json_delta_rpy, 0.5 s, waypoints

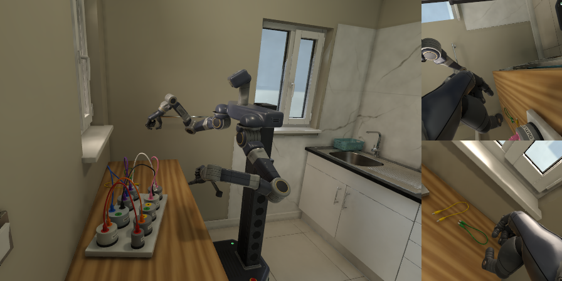R 519 -322 1139, 1 0 -100, 100 7 1, 11, tips 17 29 106, 18 65 108, 6 43 74, -10 40 66, -21 39 60. L 349 170 981, 60 -59 -54, 70 72 0, 25, tips 15 -19 124, 15 -74 125, 6 -43 74, -10 -40 66, -21 -39 59. Base. Camera 615 1265 1504, -29 -92 -26, -96 28 6

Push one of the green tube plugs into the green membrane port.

{"right": {"position": {"x": 0.0, "y": 1.0, "z": 0.3}, "rotation": {"roll": -0.1, "pitch": 0.0, "yaw": 0.0}, "grip": 0.12, "thumb": {"thumb_x": -0.1, "thumb_y": -0.6, "thumb_z": 0.3}, "index": {"index_x": 0.0, "index_y": 0.1, "index_z": 0.1}, "middle": {"middle_x": 0.0, "middle_y": 0.0, "middle_z": 0.1}, "ring": {"ring_x": -0.1, "ring_y": 0.2, "ring_z": 0.6}, "little": {"little_x": 0.2, "little_y": 0.0, "little_z": -0.2}}, "left": {"position": {"x": 0.0, "y": 1.0, "z": -0.2}, "rotation": {"roll": -0.1, "pitch": 0.0, "yaw": 0.0}, "grip": 0.25, "thumb": {"thumb_x": 0.0, "thumb_y": 0.0, "thumb_z": -0.1}, "index": {"index_x": -0.3, "index_y": 0.0, "index_z": -0.1}, "middle": {"middle_x": -0.1, "middle_y": 0.1, "middle_z": 0.0}, "ring": {"ring_x": 0.0, "ring_y": -0.1, "ring_z": 0.4}, "little": {"little_x": 0.3, "little_y": 0.0, "little_z": 0.0}}, "base": {"forward": 1.0, "left": -74.8, "turn_left": 0.2}}
